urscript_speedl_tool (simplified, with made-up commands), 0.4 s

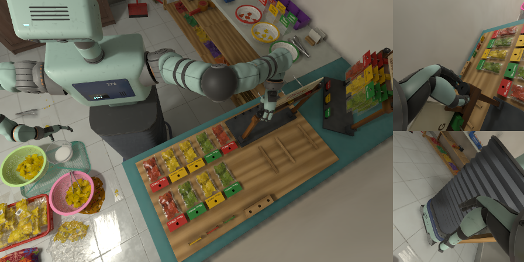R -693 1007 412, 0 100 -1, 77 1 63, 81, tips 13 -10 103, 18 89 104, 3 90 105. L 286 665 376, -1 100 0, -8 0 100, 28, tips 13 -20 104, 18 -62 105, 3 -58 104. Base. Camera 1749, 4 91 41, 100 -4 0

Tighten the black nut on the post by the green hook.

right: speedl(in_tool([0.000, 0.000, 0.000, 0.00, 0.00, 0.00]), a=5)
right: rq_move(0)
right: set_thumb([0.000, 0.000, 0.000])
right: set_index([0.000, 0.000, 0.000])
right: set_middle([0.000, 0.000, 0.000])
left: speedl(in_tool([0.004, 0.003, 0.001, 0.01, 0.01, -2.01]), a=5)
left: rq_move(159)
left: set_thumb([0.000, -0.002, 0.000])
left: set_index([0.000, 0.004, 0.000])
left: set_middle([0.000, -0.003, 0.002])
set_base([0.000, 0.000, 0.000])
